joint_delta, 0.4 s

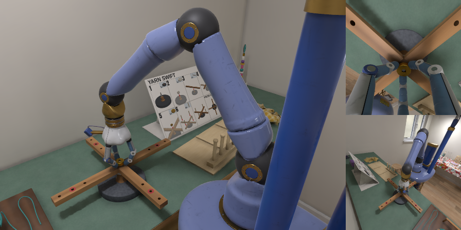R joints -16 27 7 108 -4 46 97, 468 164 926, -1 1 -100, 31 -95 -1, 25, tips 0 -20 145, 18 10 145, -19 10 146. Torso joints 530. Base. Camera -168 472 1471, 67 -58 -47, -65 -76 1

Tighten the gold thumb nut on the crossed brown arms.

R409497386501571496910485t500517491i476489486m523487486 B500500500
